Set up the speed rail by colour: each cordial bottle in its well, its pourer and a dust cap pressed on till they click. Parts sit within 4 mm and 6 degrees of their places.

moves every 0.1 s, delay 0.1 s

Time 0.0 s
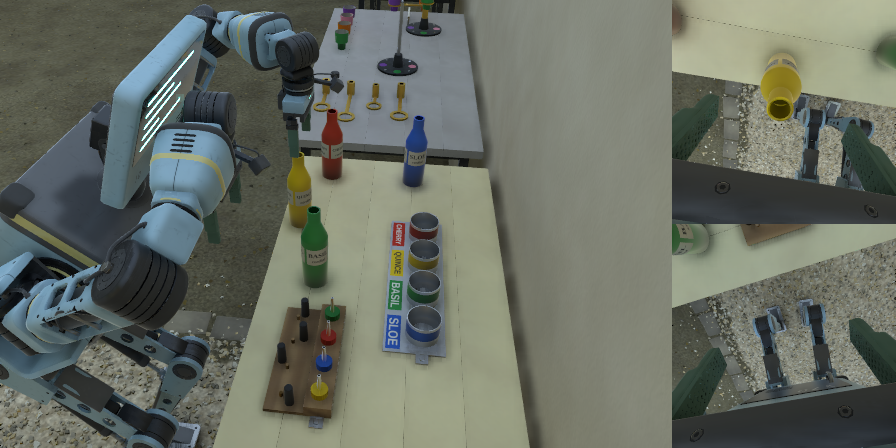C539 R450666462501600501482501402110e436637390 L481676546499600500482500402110e426630599

hold
R500498500e504503501 L500498500
R499492500e510506504 L499492500e497491499
R499485501e512505506 L499485500e496483498
R499479501500500499500e511500508 L499479500e496478497
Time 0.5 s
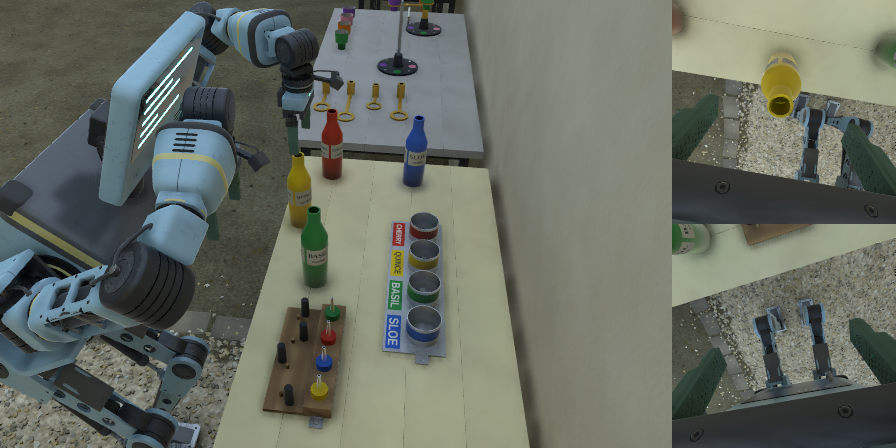C539 R450663462501600501482501402110e438639391 L480674546499600500482500402110e425629599

R499475500e508495509 L500474500500500499500e496476497
R500476500e503489507 L500475500e496477497
R500479500e499484503 L500479500e497479498
R500481500e497481501 L500481500e498480498
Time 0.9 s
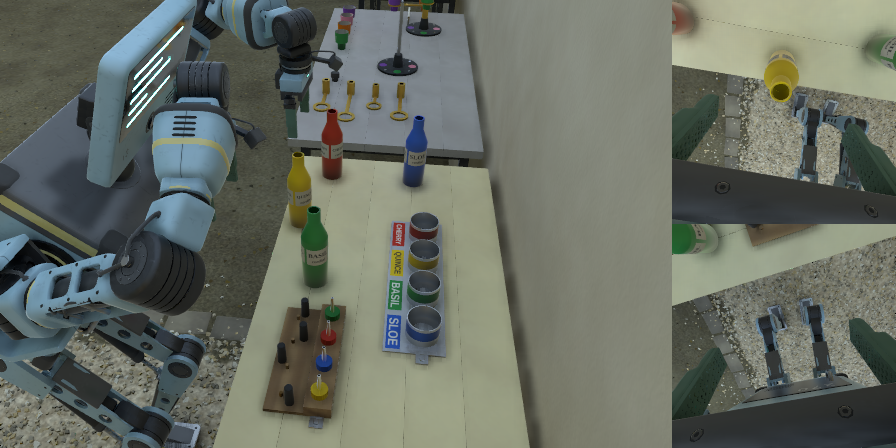C539 R450652462501600501482501402110e441636394 L480663546500600500482500402110e423619597

R500481500e497480501 L500481500e499480498
R500481500e497480501 L500481500e499480498
R501480500e496480501 L500480500e498479498
R501480500e496480501 L500480500e498479498
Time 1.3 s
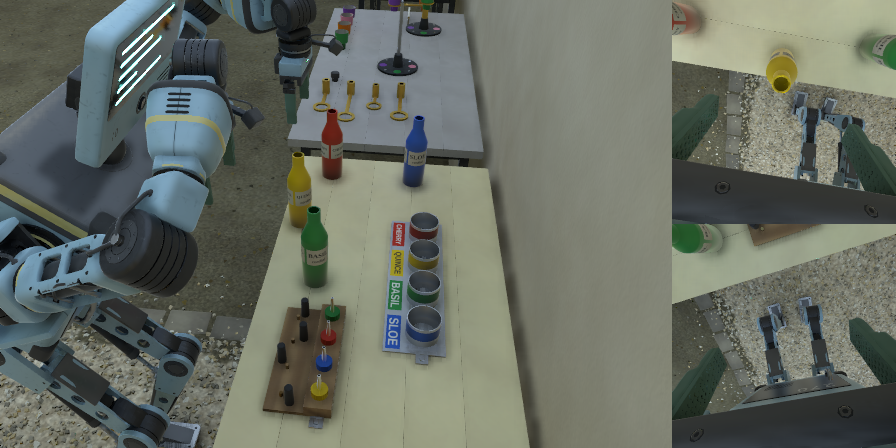C539 R450642462501600501482501402110e439625395 L480653546500600500481500402110e422607596

R500480500e497480501 L501480500e499479498
R500481500e497480500 L501480500e499479498
R501484500e497482499 L500484500e500480499
R501490500500500501500e498486498 L500491500500500501500e501484500
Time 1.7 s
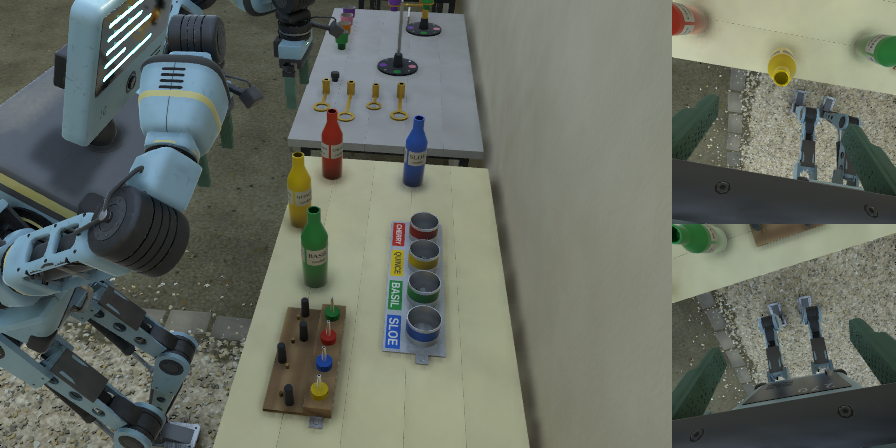C539 R450635462501600501482501402110e438619395 L480645546500600500482500402110e422600596

R501497500 L501498500
hold
hold
hold
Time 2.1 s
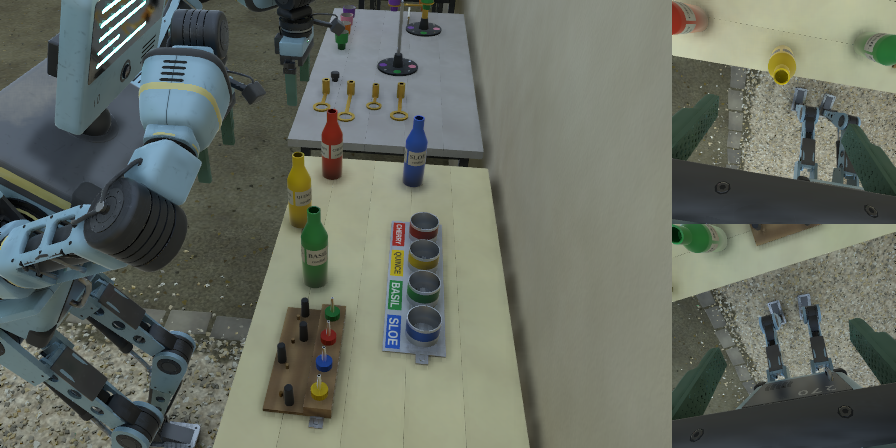C539 R450634462500600501482501402110e438615395 L481644546499600500482500402110e422596596

hold
hold
B501502501
B502505502
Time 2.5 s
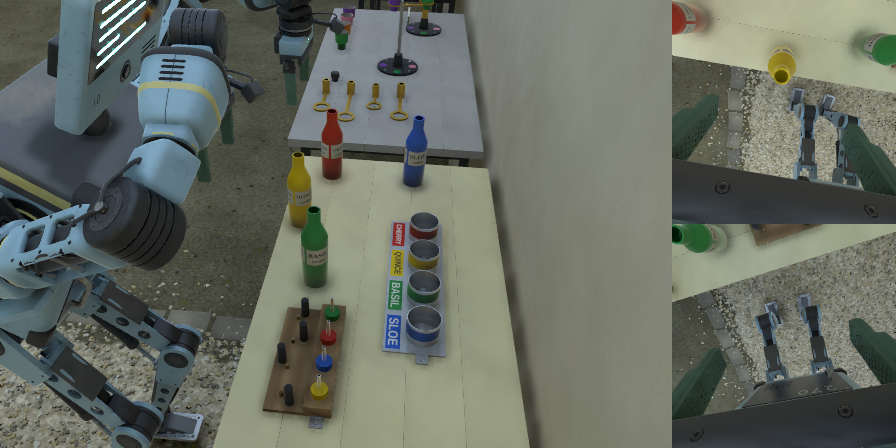C539 R450633462500600501482501402110e438615395 L481644546499600500482500402110e422596596

B502509503
B503513504
B504516506
B506519507
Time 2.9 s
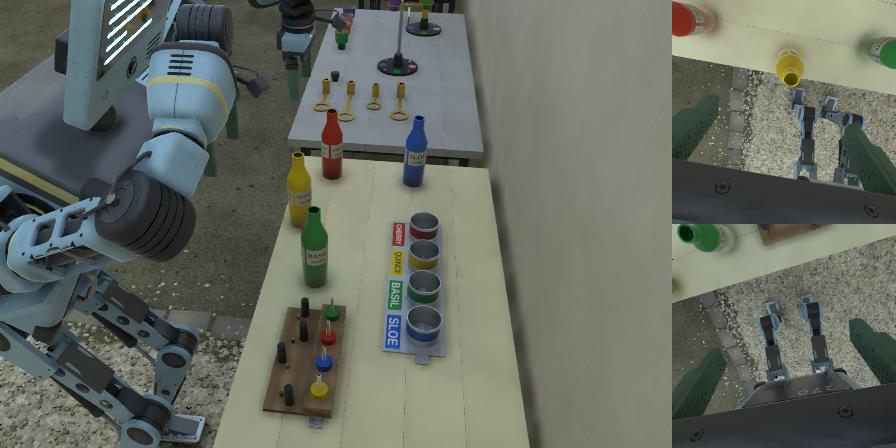C539 R452633467501600501483501401110e440615399 L482644551499600500483500402110e423596600

B507521508
B507524508
B507527509
B508530511
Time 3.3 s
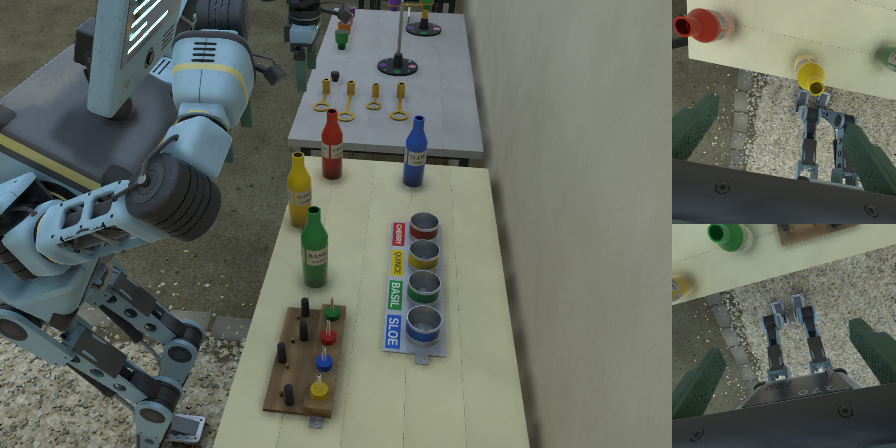C539 R458633480500600501486501401110e448615413 L485644565499600500485500401110e425596613

B509532512
B509533512
B510534512
B510536513
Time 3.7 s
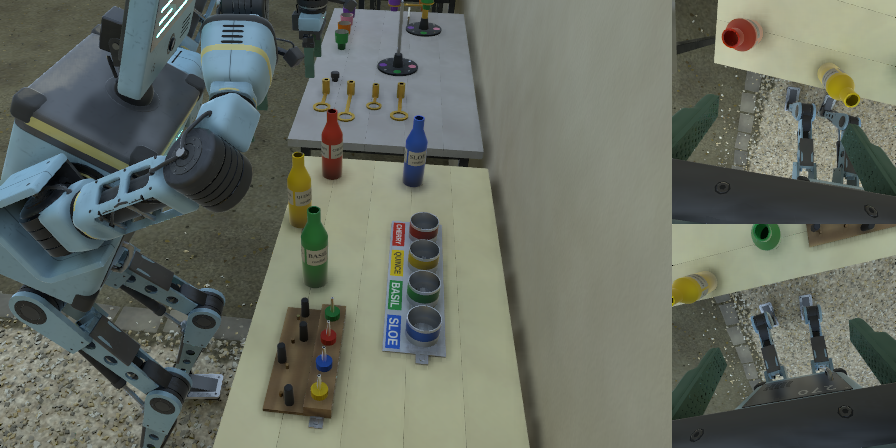C539 R465633498500600501490501401110e458615430 L489644584499600500489500401110e427596629

B510538514
B510538514
B511538514
B511538513
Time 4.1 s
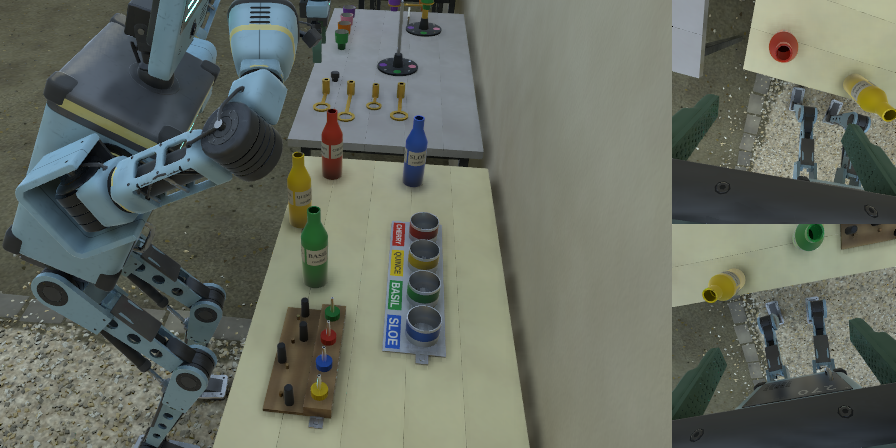C539 R471633516500600501493501400110e465615445 L492644603499600500493500400110e428596643

B511538513
R500500500 B510538514
B510537514
B510535513
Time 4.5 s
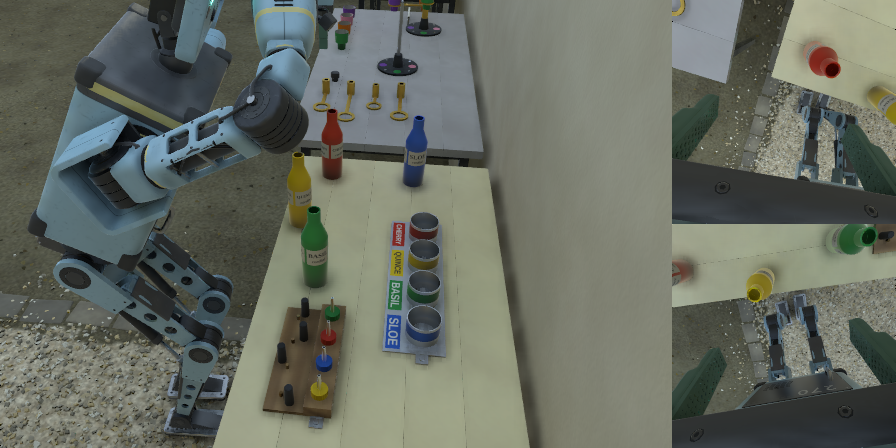C539 R478633538500600501498501400110e476615470 L494644626499600500498500400110e429596666

B510533512
B509532511
B508530510
B507528510
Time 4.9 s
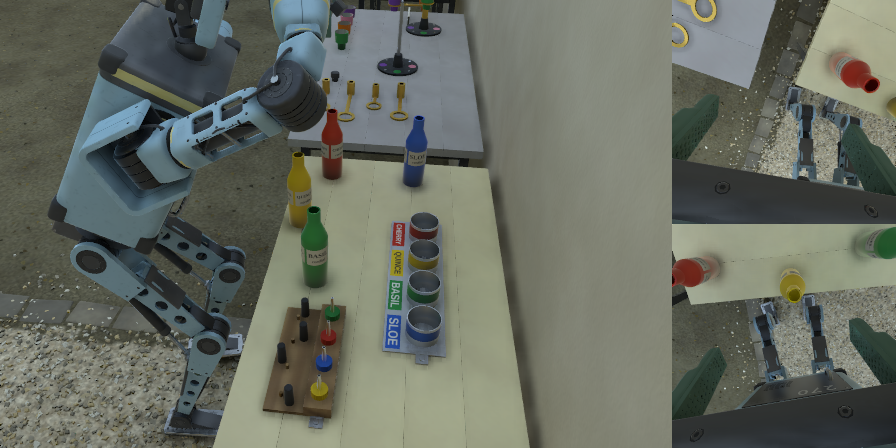C539 R483633556500600501502501400110e483615487 L496644644499600500501500400110e429596681

B507525509
B507522508
B506519507
B504516506
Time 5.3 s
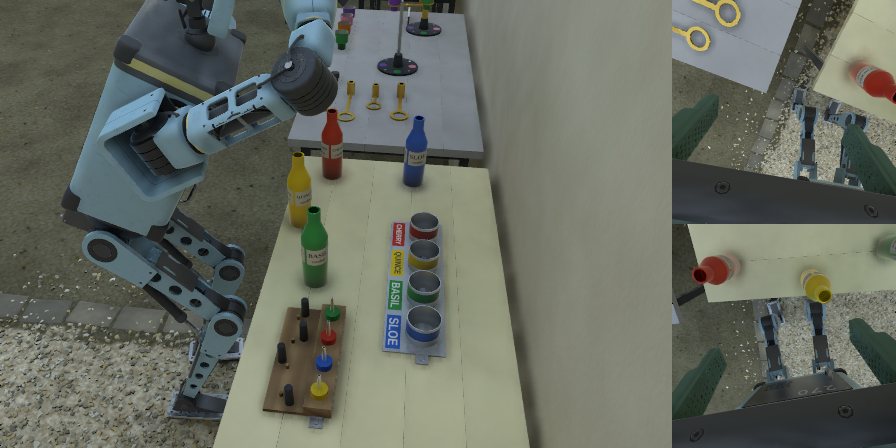C539 R486633568500600501504501400110e488615500 L497644657499600500504500400110e428596692

B503513505
B503510504
B502506502
hold
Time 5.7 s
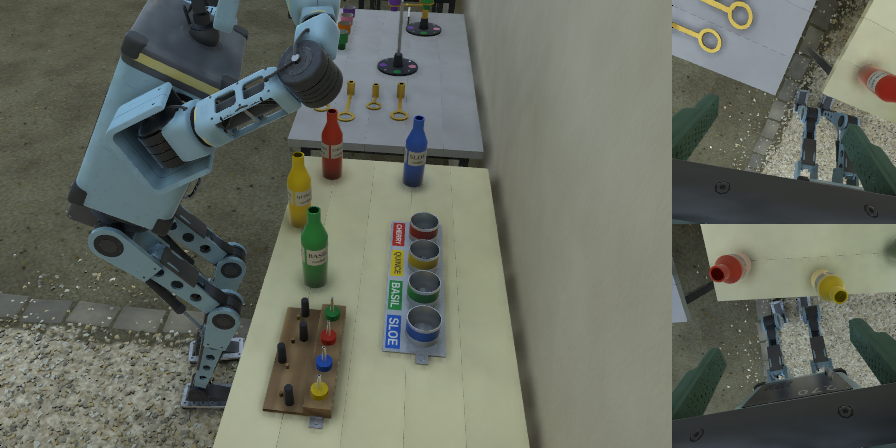C539 R486633574500600501505501400110e489615505 L496644663499600500505500400110e428596697

hold
hold
hold
hold
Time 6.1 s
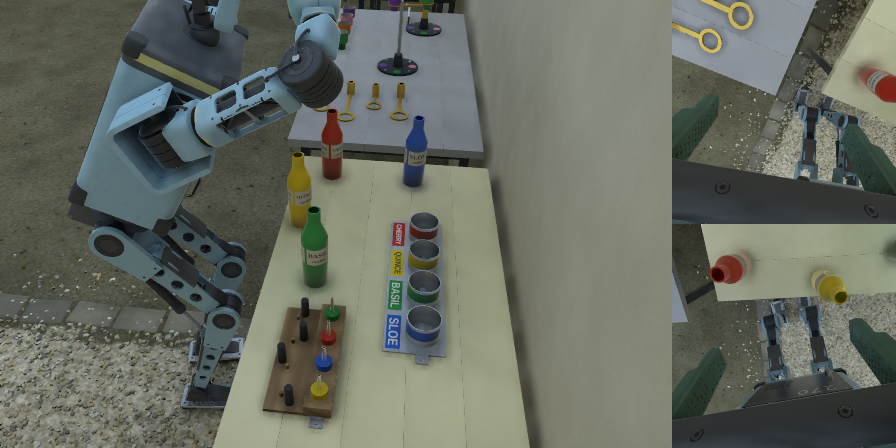C539 R486633574500600501505501400110e490615505 L496644662499600500505500400110e428596697

hold
hold
R502509505500500500460e499498500
R505519512500500500460e498496501
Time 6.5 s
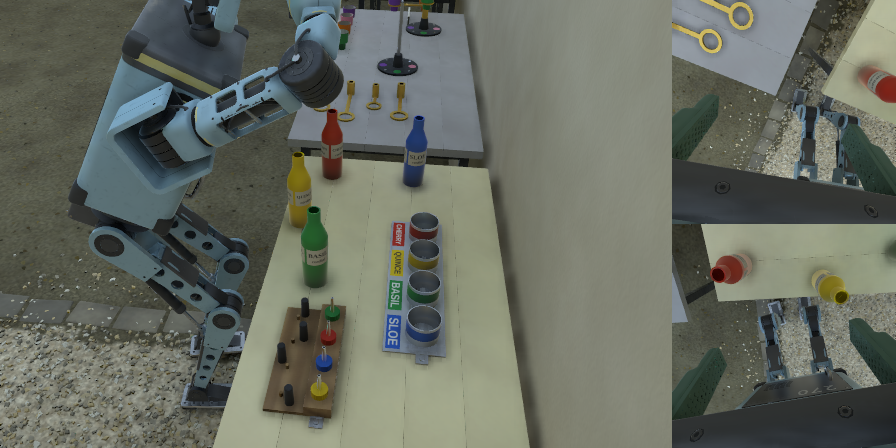C539 R487634574500600501505501400110e490615506 L496644663499600500505500400110e428596697

R508530518500500500460e498496504
R510538523e503504510
R511543526e509515516
R512545527e511520520
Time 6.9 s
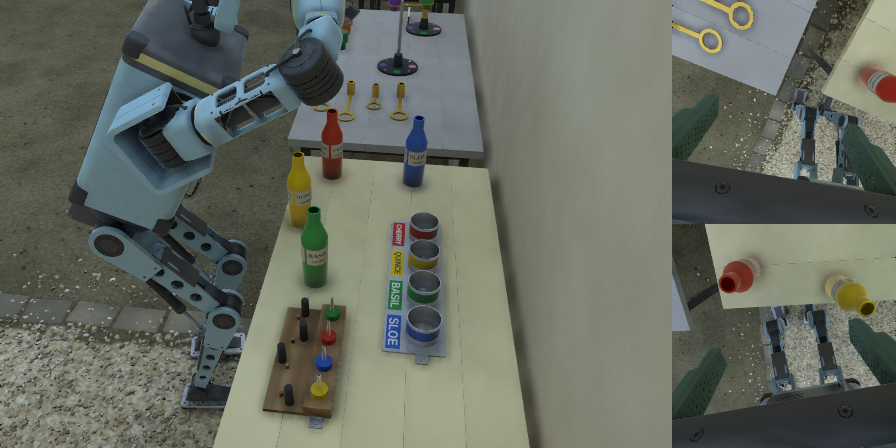C539 R491651584500600500505500400094e491617510 L496644663499600500505500400110e428596697

R513546528500500500460e510522522
R512545528500500499470e508521523
R511543526
R510538523
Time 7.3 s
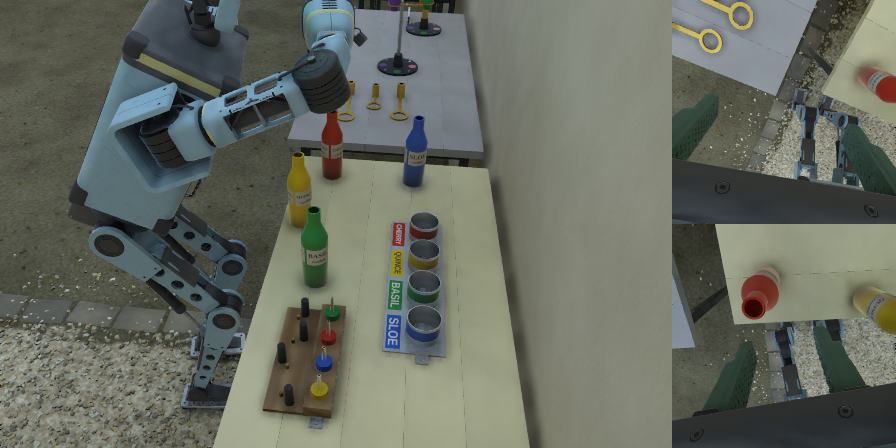C539 R496668595500600500505500400050e494624518 L496644663499600500505500400110e428596697

R508529517
R505519512
R502509506
hold
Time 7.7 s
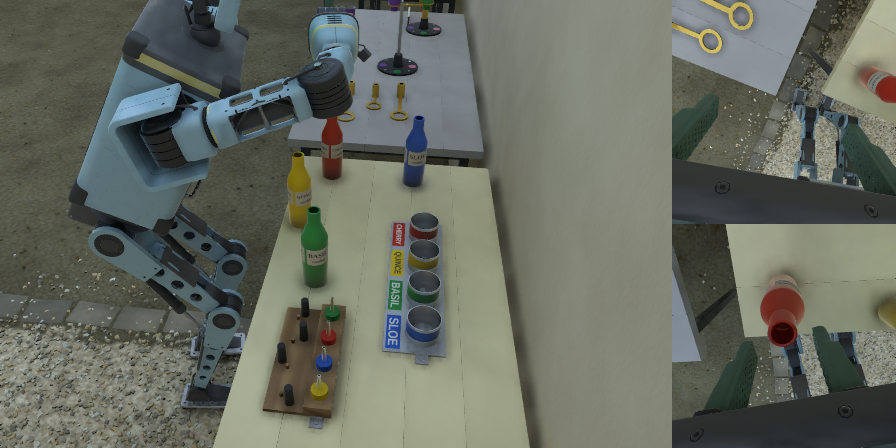C539 R499680602501600500505500400050e496632525 L496644663499600500505500400110e428596697

R500500500
hold
R500502500
R500512500
R501523500
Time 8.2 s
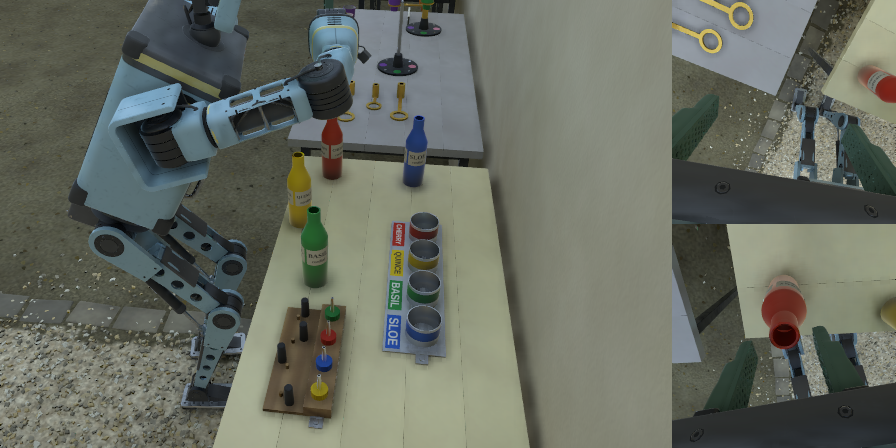C539 R499682602501600500505500400050e496633525 L496644663499600500505500400110e428596697

R501523500
R500517500
R500508500
hold
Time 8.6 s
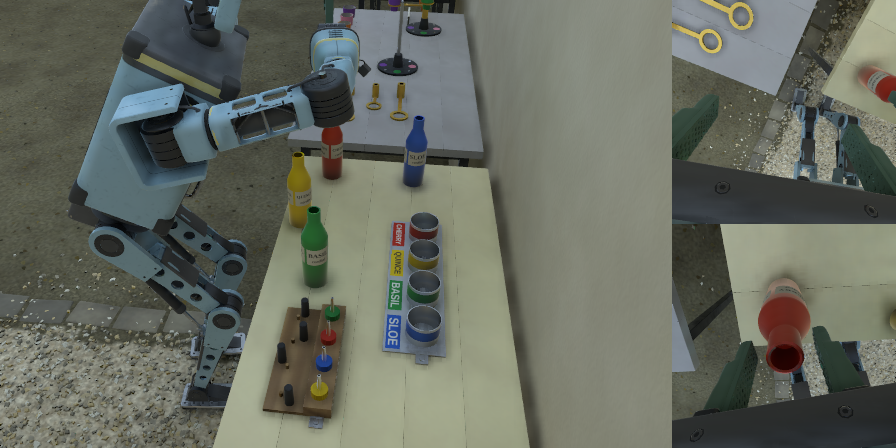C539 R500690602501600500505500400050e497637525 L496644663499600500505500400110e428596697

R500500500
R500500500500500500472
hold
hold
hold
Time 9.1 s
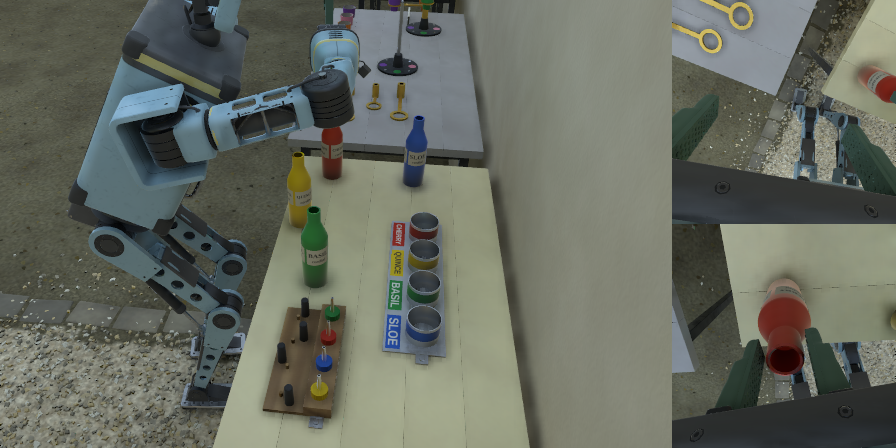C539 R500690602501600500505500400027e497637525 L496644663499600500505500400110e428596697

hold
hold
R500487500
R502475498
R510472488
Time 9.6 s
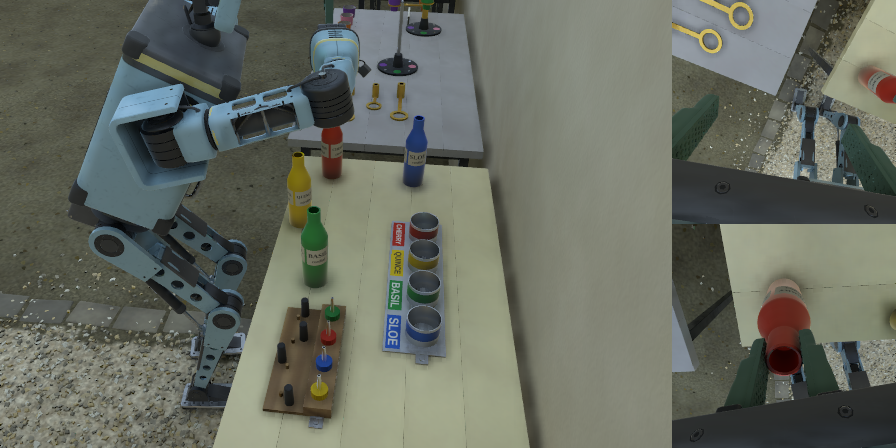C539 R500688602501600500505500400027e497636525 L496644663499600500505500400110e428596697

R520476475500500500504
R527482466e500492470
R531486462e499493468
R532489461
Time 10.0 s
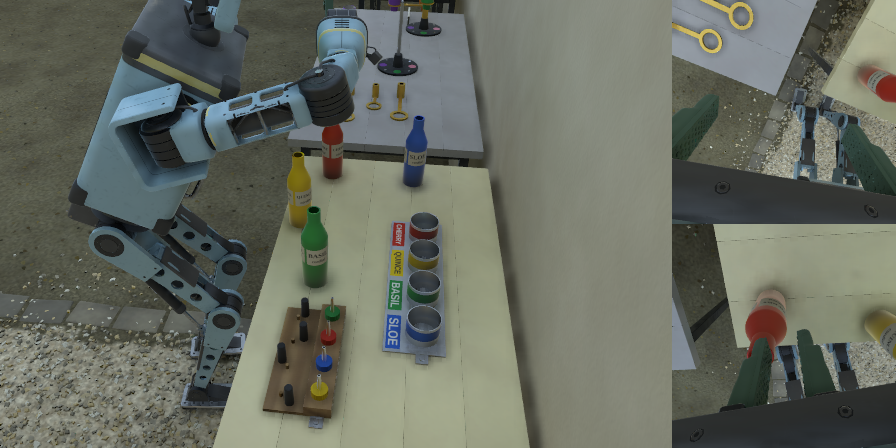C539 R509676590501600501505501400022e496631513 L496644663499600500505500400110e428596697

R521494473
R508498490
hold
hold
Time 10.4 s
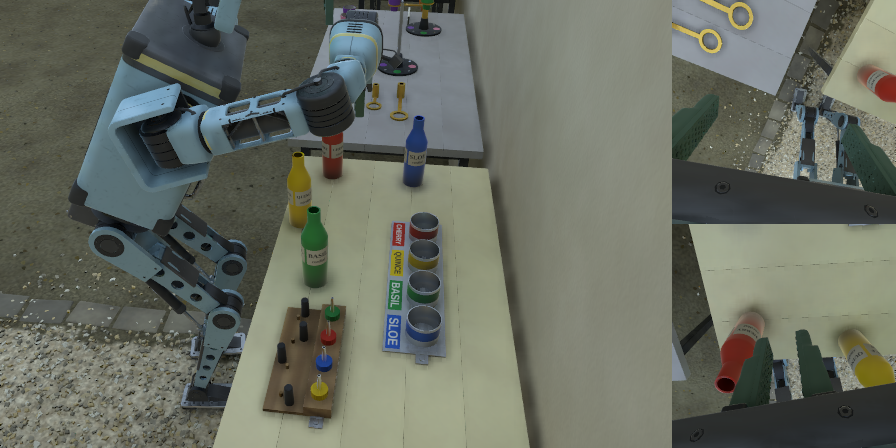C539 R516674581501600501505501400022e496631507 L496644662499600500505500400110e428596697

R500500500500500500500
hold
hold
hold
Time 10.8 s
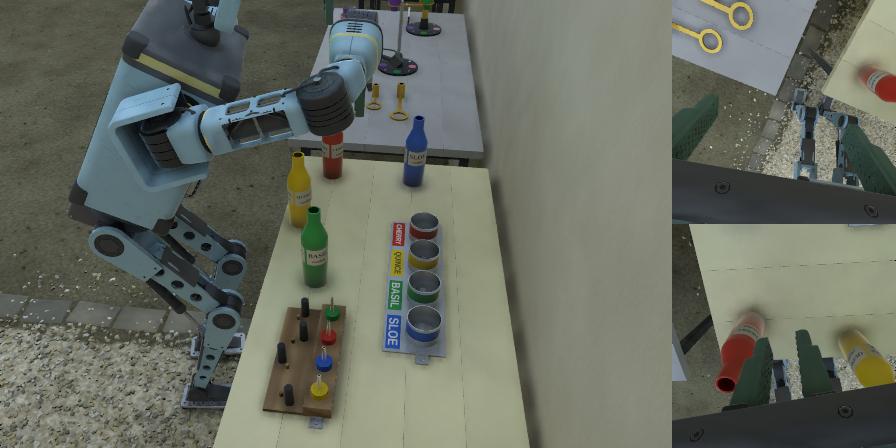C539 R516674581501600501505501400022e496631507 L496644663499600500505500400110e428596697

R494502507500500500528
R487504516
R480507525
R476509531
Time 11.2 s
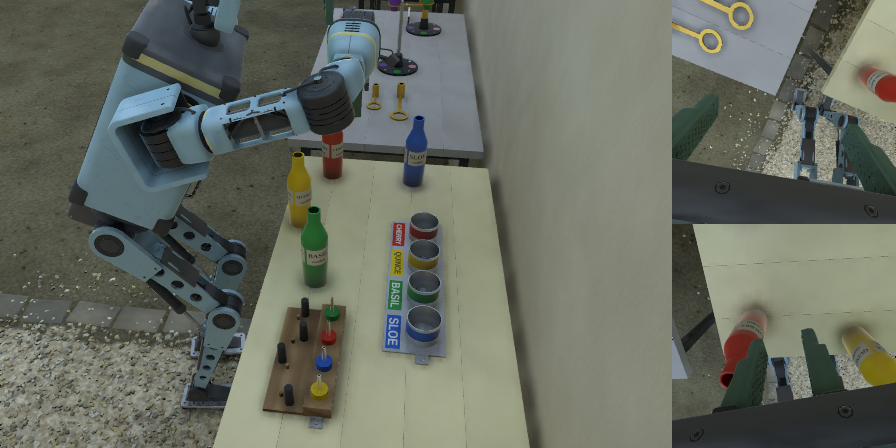C539 R513675586501600501505500400046e497631512 L496644663499600500505500400110e428596697

R474509533
R476508531
R481506524
R487504516
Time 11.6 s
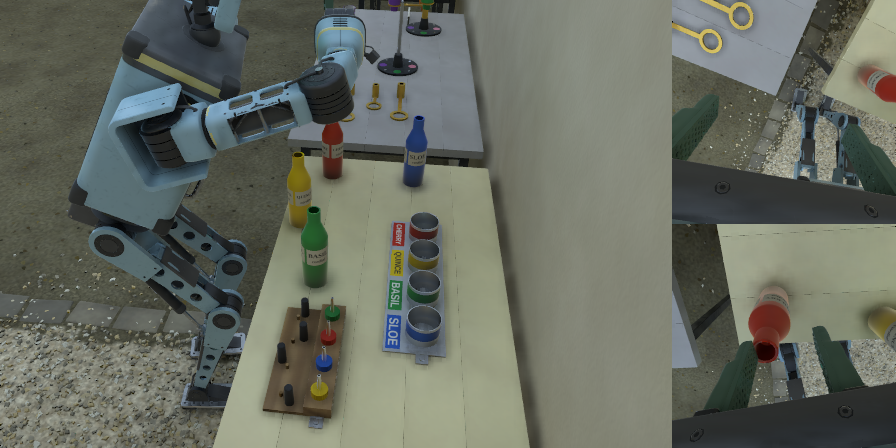C539 R502679600501600500505500400050e496632524 L496644663499600500505500400110e428596697

R494502508
R499501502
hold
hold
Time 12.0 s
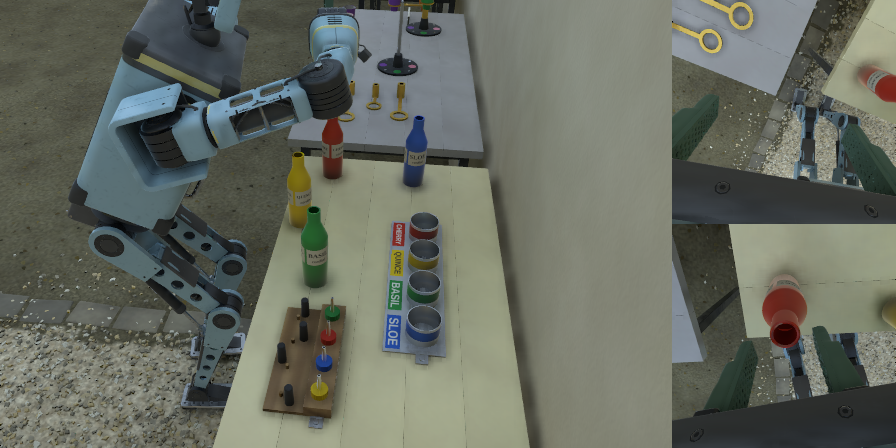C539 R500680603501600500505500400050e496632526 L496644663499600500505500400110e428596697

R500513499
R501525499
R501524500e502508500
R500516500e501504500
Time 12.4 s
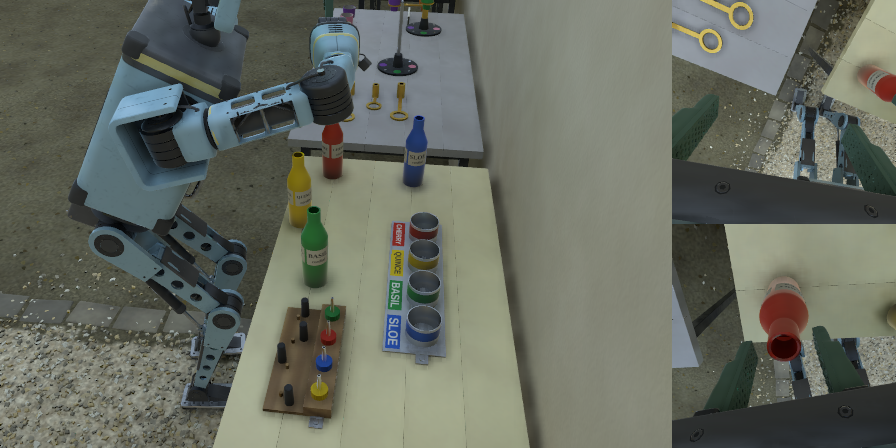C539 R500687602500600500505500400050e497635525 L496644663499600500505500400110e428596697

R499508500
hold
hold
R501500500500500500472
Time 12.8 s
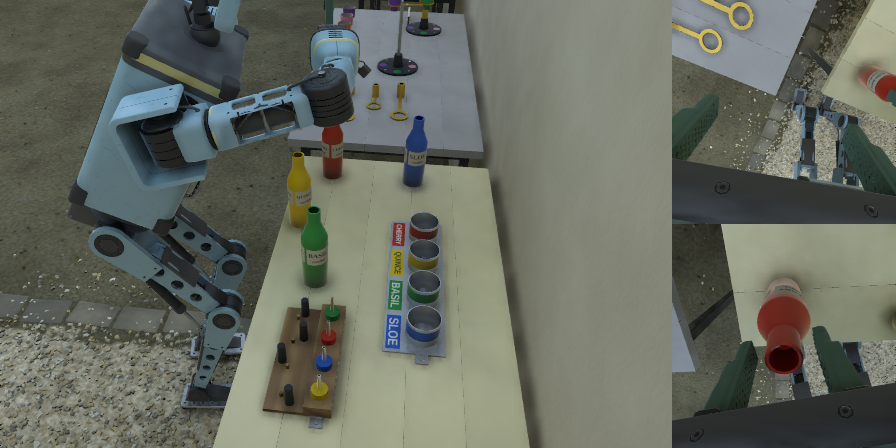C539 R500690602501600501505500400050e497636525 L496644663499600500505500400110e428596697

hold
hold
hold
hold
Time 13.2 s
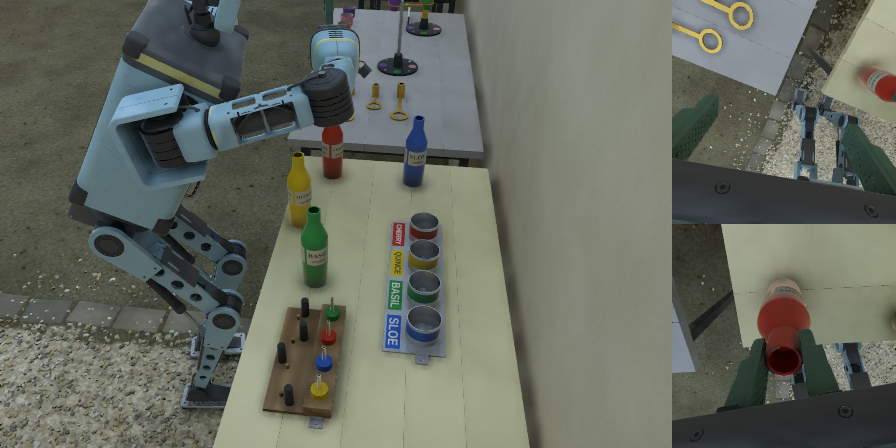C539 R500690602501600501505500400028e497637525 L496644663499600500505500400110e428596697

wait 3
R500487500
R501475498
R510472488
R520475476
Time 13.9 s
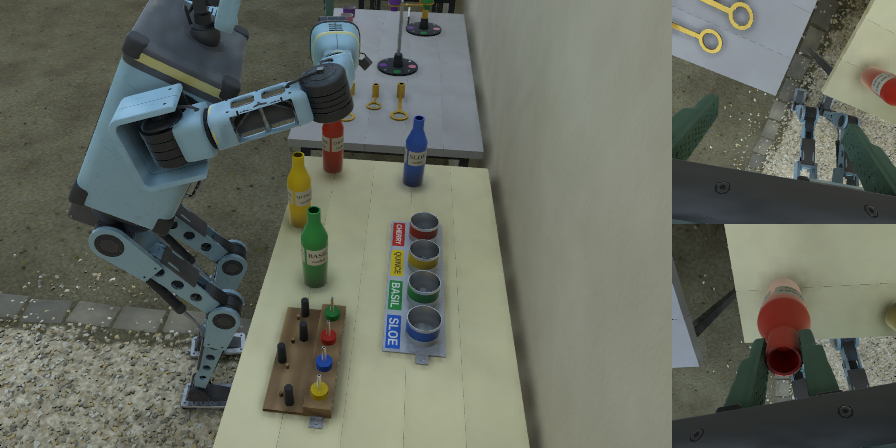C539 R502682600501600500505500400028e497633523 L496644663499600500505500400110e428596697

R527481466
R531486462
R532489461
R532491461
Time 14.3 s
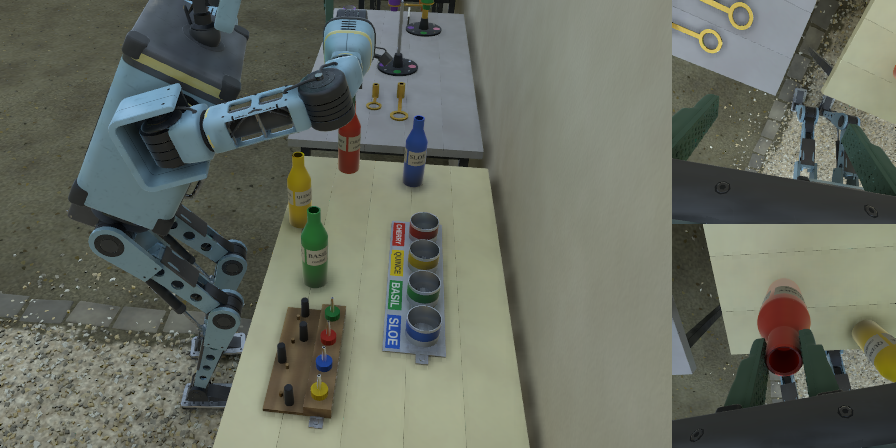C539 R515675584501600501505501400028e497632510 L496644663499600500505500400110e428596697

R532493460
R532494460
R532494460e497499479
R532495460e496499480
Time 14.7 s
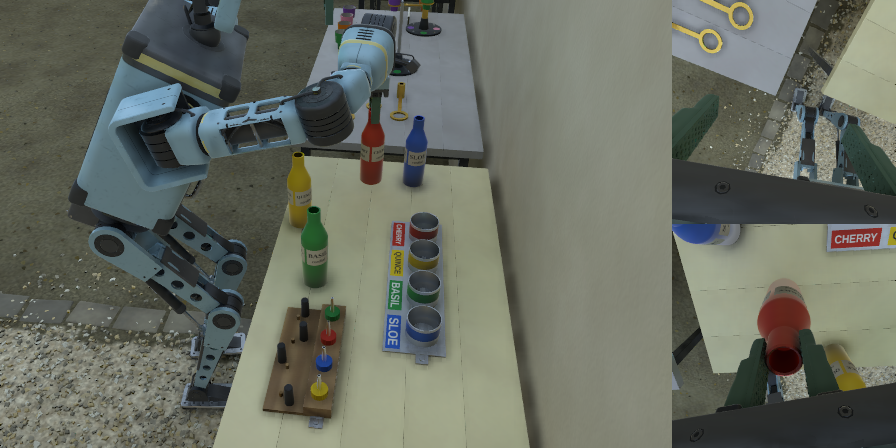C539 R529672566500600501505501400028e495632498 L496644663499600500505500400110e428596697

R532497461e496500482
R533499460
R533499460
R532501460
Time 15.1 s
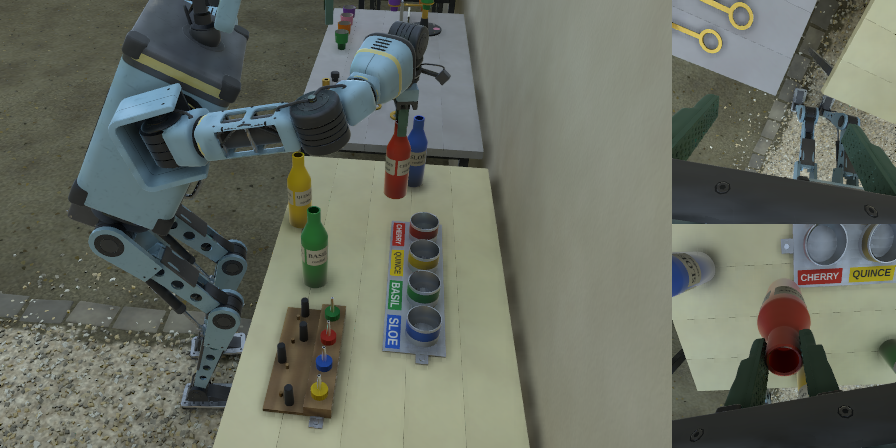C539 R543671548501600501505501400028e494633491 L496644663499600500505500400110e428596697

R529503464499500500500
R526504468
R520503476
R513502485
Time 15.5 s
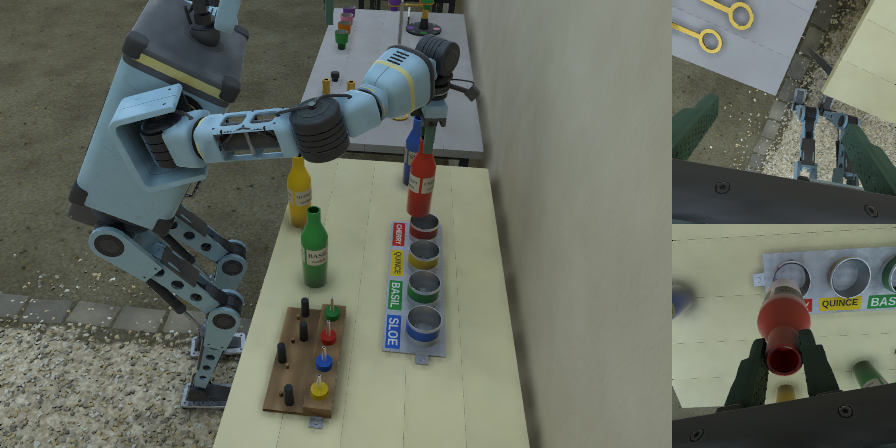C539 R554672534500600500505500400028e494635489 L496644663499600500505500400110e428596697

R506501493
hold
R500500500
hold
R500501500
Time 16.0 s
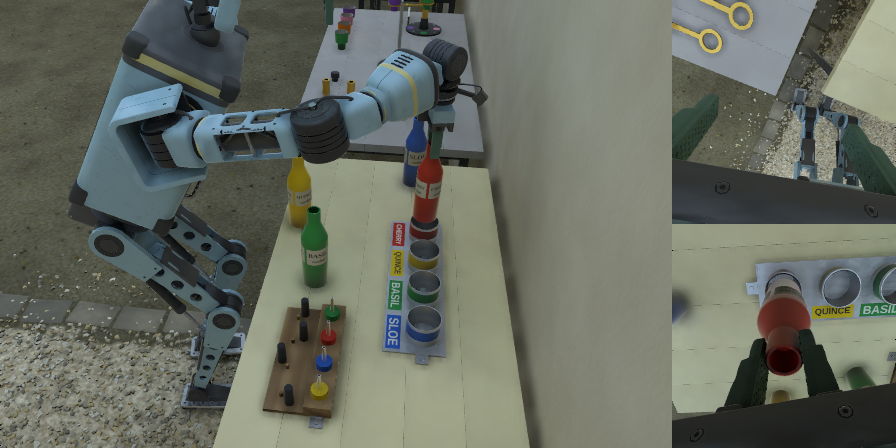C539 R556673532501600500505500400028e494635489 L496644663499600500505500400110e428596697

R500506501
R500513501
R501521501
R500525500
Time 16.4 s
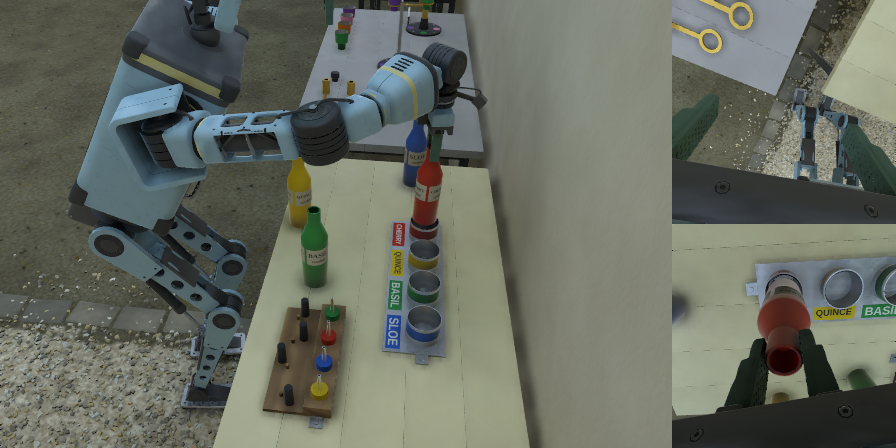C539 R556677532501600500505500400028e494638489 L496644663499600500505500400110e428596697

R500524500
R500520500
R499516501
R499510500
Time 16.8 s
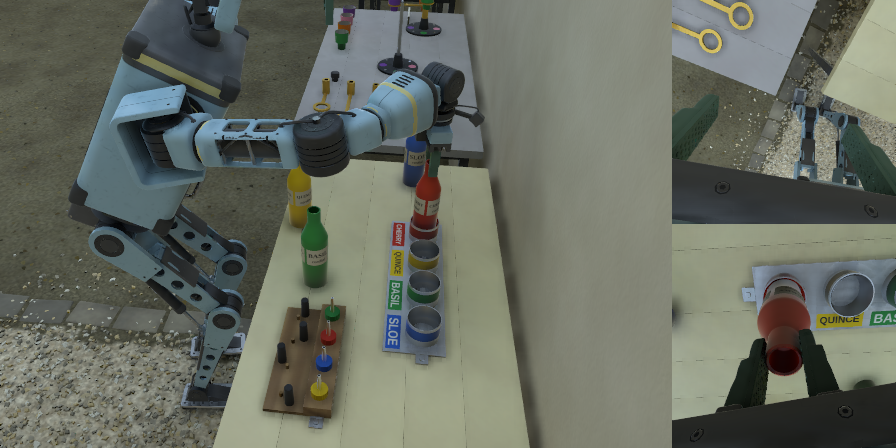C539 R556687532501600500505500400028e494643487 L496644663499600500505500400110e428596697

R500505500
hold
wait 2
R500500500
hold
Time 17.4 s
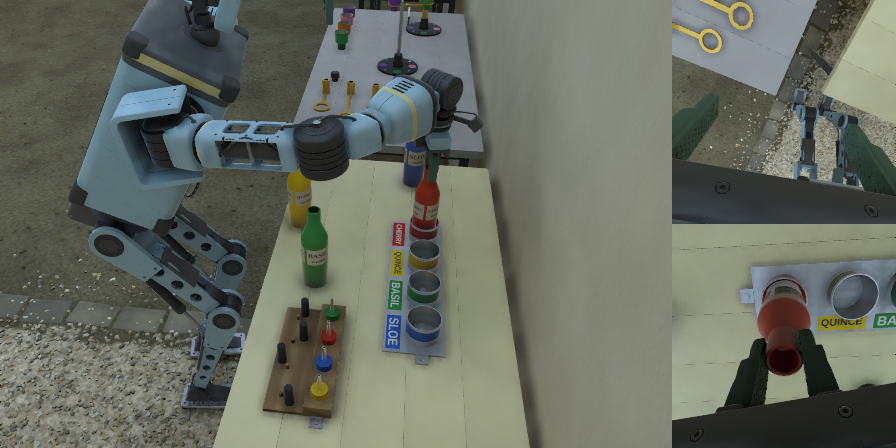C539 R556689532501600500505500400028e494643487 L496644663499600500505500400110e428596697

hold
hold
R500500500500500500522
hold
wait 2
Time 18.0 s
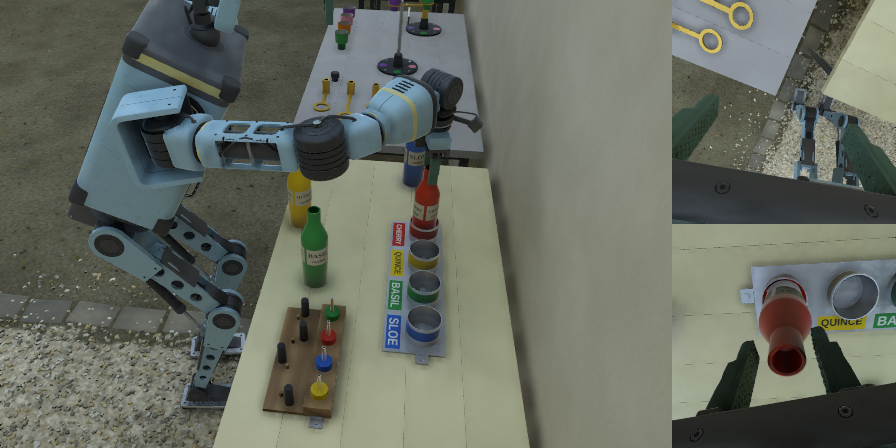C539 R556689532501600500505500400050e494643487 L496644663499600500505500400110e428596697

hold
hold
R500484500
R500469503
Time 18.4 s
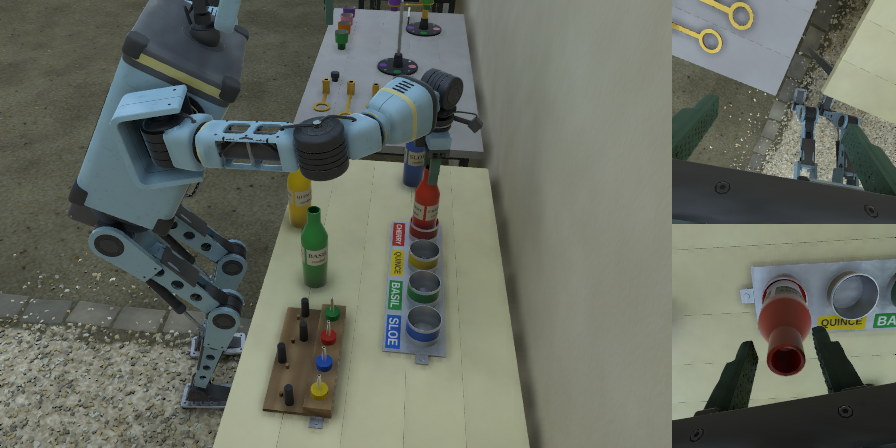C539 R556686532501600500505500400050e494642487 L496644663499600500505500400110e428596697

R500468516500499498500
R499476529500498497500
R499484539500499496500
R499490545501499496500
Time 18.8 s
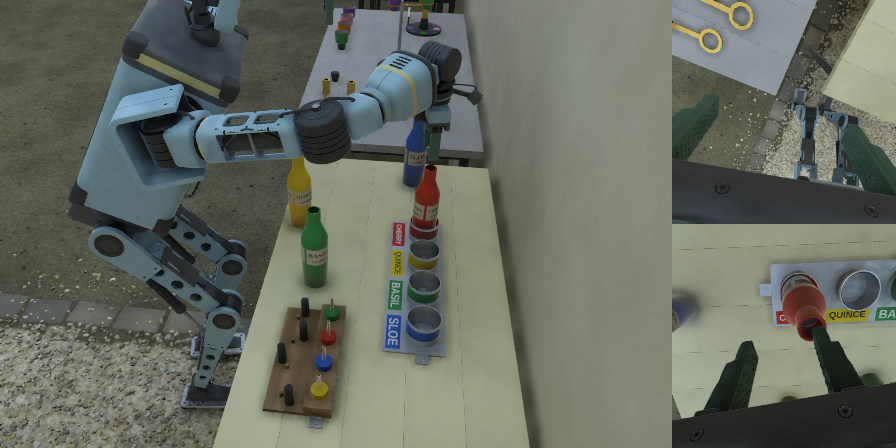C539 R556675541504600500507500400050e495637492 L496644663499600500505500400110e428596697

R499493548501498496500
R499495549500498496500
R498498549500498496500
R498500548501499496500
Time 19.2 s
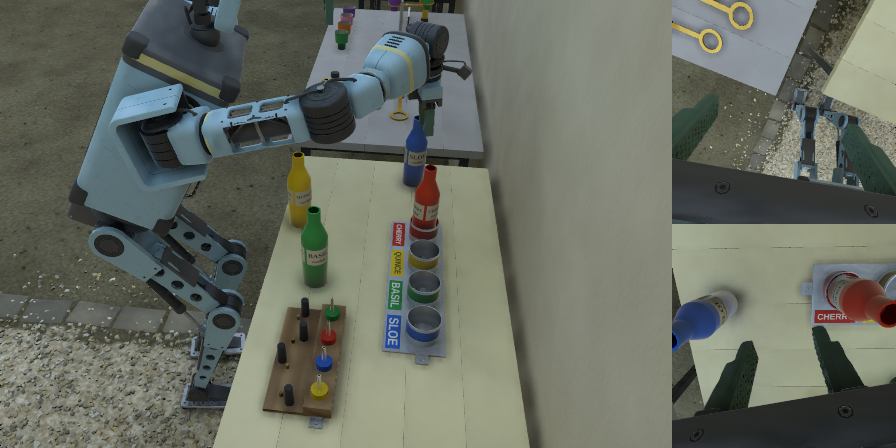C539 R555673565510599501510500400050e497635510 L496644663499600500505500400110e428596697

R499503547501499496500
R499506546501498496500
R499510542500498496500
R499512535500498496500
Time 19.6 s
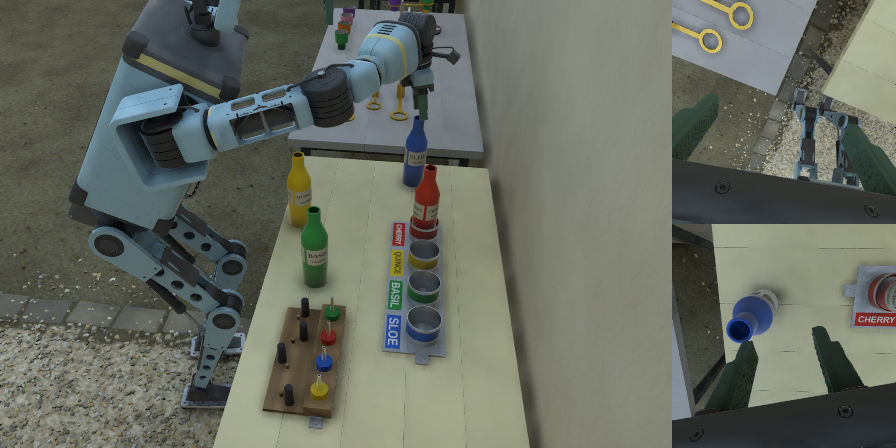C539 R555675585516599502512500401050e497636527 L496644663499600500505500400110e428596697

R500512525501498496500
R501510515501499496500
R500506506
R500502502500499499500
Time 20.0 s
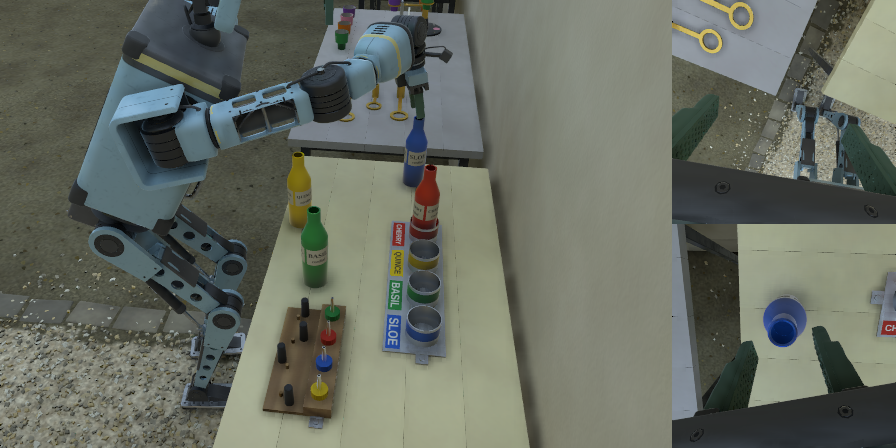C539 R555679593520598503513500401050e496638532 L496644663499600500505500400110e428596697

hold
hold
R502513500
R505524500
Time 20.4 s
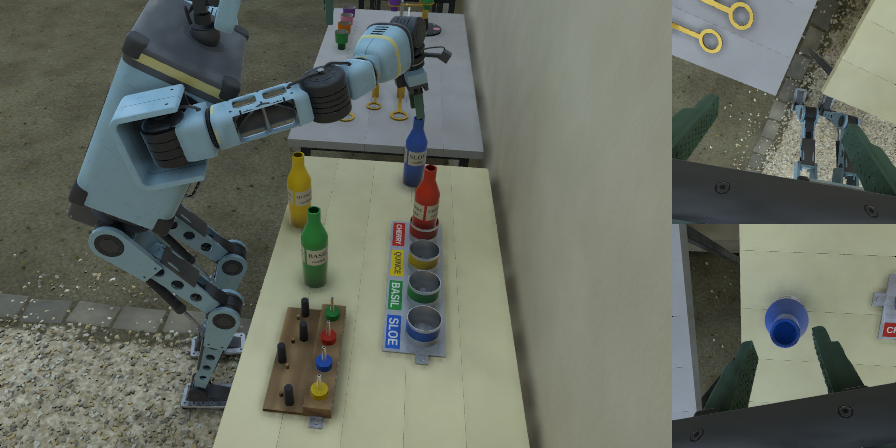C539 R555682593521598503514500401050e497639532 L496644663499600500505500400110e428596697

R505524500
R504516501
R502508501
R500503500
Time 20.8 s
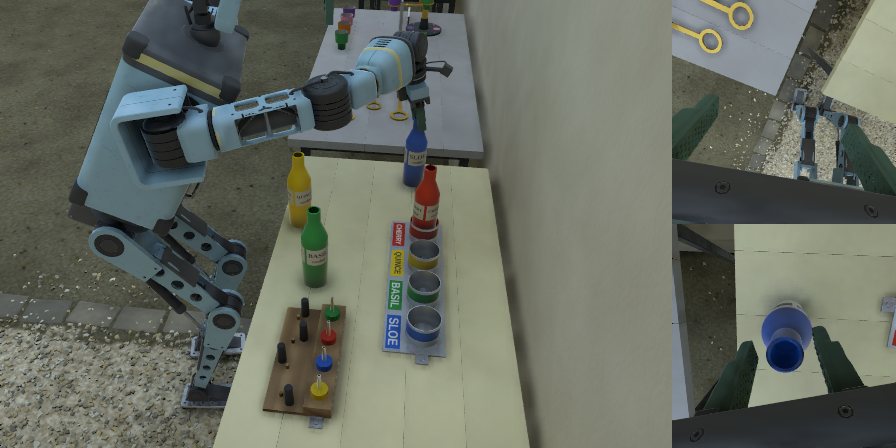C539 R557689593521598503514500401050e497643532 L496644663499600500505500400110e428596697

hold
R500500499500500500473
hold
hold
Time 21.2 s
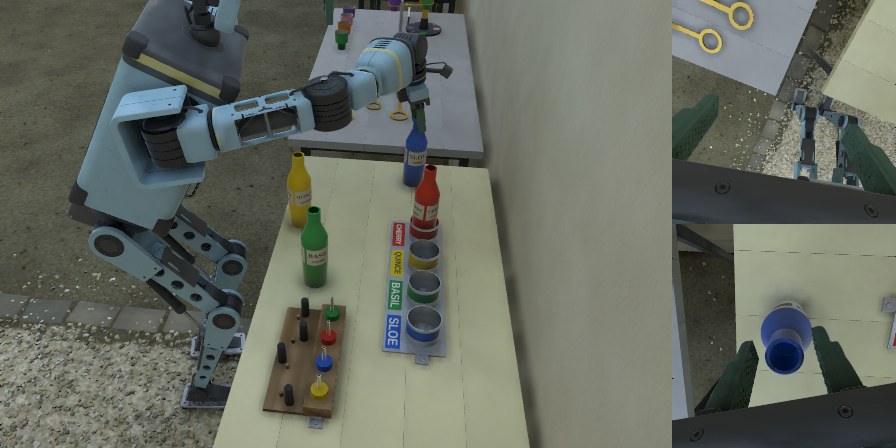C539 R557690593521598503514500401034e497643532 L496644663499600500505500400110e428596697

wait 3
R500499500500500500494
hold
hold
R500500501
hold
R500500500
